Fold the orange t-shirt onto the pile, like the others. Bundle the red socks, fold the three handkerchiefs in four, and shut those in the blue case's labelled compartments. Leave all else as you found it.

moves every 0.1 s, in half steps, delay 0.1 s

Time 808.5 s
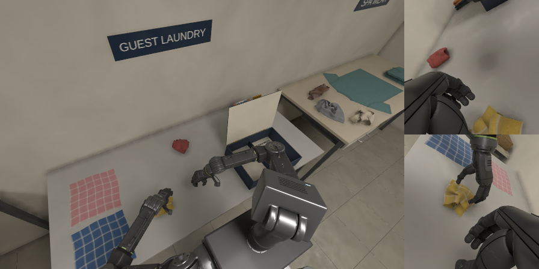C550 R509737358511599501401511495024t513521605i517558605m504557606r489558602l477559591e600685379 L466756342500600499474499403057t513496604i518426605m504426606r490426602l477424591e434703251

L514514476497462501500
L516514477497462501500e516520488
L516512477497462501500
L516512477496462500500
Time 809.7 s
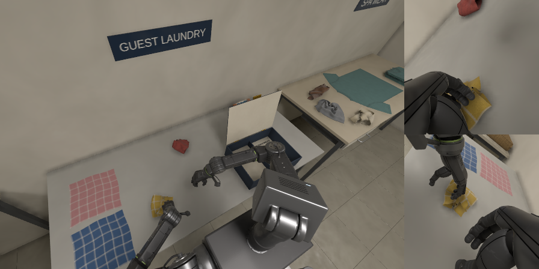C550 R509737358511599501401511495024t513521605i517558605m504557606r489558602l477559591e600685379 L473766331503600493538492408057t513496604i518426605m504426606r490426602l477424591e445716245

L501532498
L501526498
L503520499
L503516499
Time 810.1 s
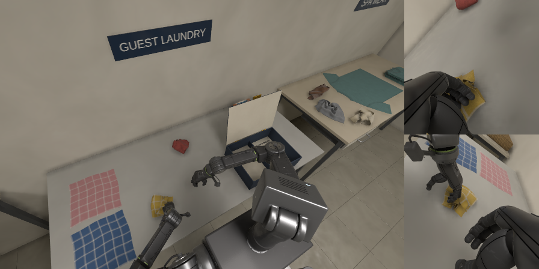C550 R509737358511599501401511495024t513521605i517558605m504557606r489558602l477559591e600685379 L473771331503600492539492408057t513496604i518426605m504426606r490426602l477424591e447717244

L503512499
L501508498
hold
hold
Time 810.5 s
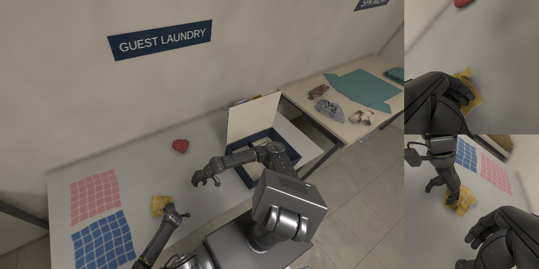C550 R509737358511599501401511495024t513521605i517558605m504557606r489558602l477559591e600685379 L473774331503600493539492408057t513496604i518426605m504426605r490426602l477424591e447718244

L501502494m499499500
L503500490
L505500484
L508500479
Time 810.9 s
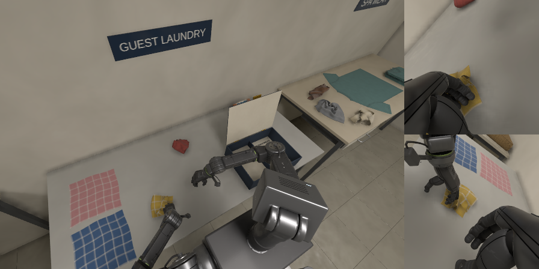C550 R509737359511599501401511495024t513521605i517558605m504557606r489558602l477559591e600685379 L473774329503600493539492408058t513496604i518426605m503425605r490426602l477424591e447717243

L509500477
L511500477m500501500
L510500476
L510500476
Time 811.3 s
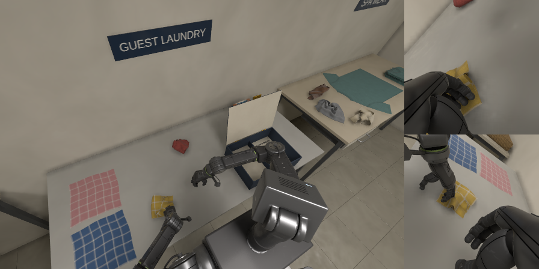C550 R509737358511599501401511495024t513521605i517558605m504557606r489558602l477559591e600685379 L474774326503600493539492408058t513496604i518426605m503425605r490426602l477424591e447717241

L510500476
L509500477
L509500477
L509500477m501501500
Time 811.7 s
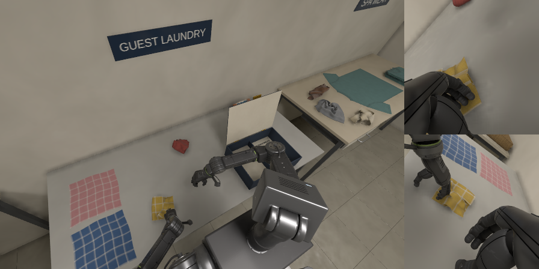C550 R509737358511599501401511495024t513521605i517558605m504557606r489558602l477559591e600685379 L476774322503600493539492408058t513496604i518426605m503425605r490426602l477424591e447716237

L508500479
L507500483e496494495
hold
hold
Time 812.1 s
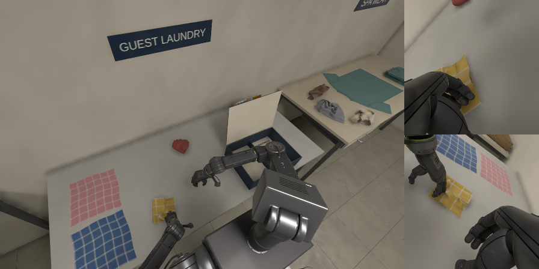C550 R509737358511599501401511495024t513521605i517558605m504557606r489558602l477559591e600685379 L477774319503600493539492408058t513496604i518426605m504426605r490426602l477424591e446714236

hold
hold
L498486496m499501501
L491470495i500501500
L483456493502504501500
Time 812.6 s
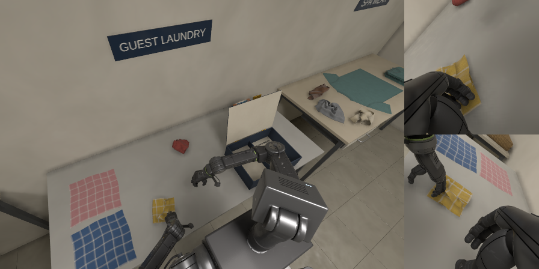C550 R509737358511599501401511495024t513521605i517558605m504557606r489558602l477559591e600685379 L477773319503600493539492408058t513496604i518426605m504426605r490426602l477424591e446714236

L476450490502510501500m500499500
L461450487503520502500i500499500
L451452485505528503500i500499500
L443454483506532501500
